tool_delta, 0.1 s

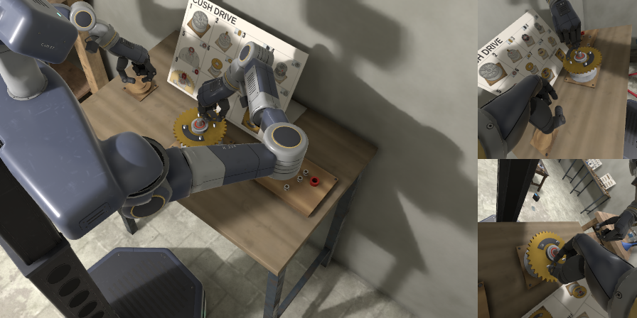R -74 1089 871, 0 100 2, -100 1 -4, 5, tips 18 33 124, 16 60 125, 7 45 63, -10 43 56, -22 42 51. L -289 1076 986, 3 96 -26, -99 1 -10, 6, tips 18 -31 106, 18 -62 108, 6 -43 74, -10 -40 66, -21 -39 60. Base. Camera 1226, 0 83 56, 100 0 0

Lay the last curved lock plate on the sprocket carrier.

R500500503499498497495t500514495i503485494m500499501r500500500l500500500 L500500500500500500501t500500500i500500500m500500500r500500500l500500500 B500500500
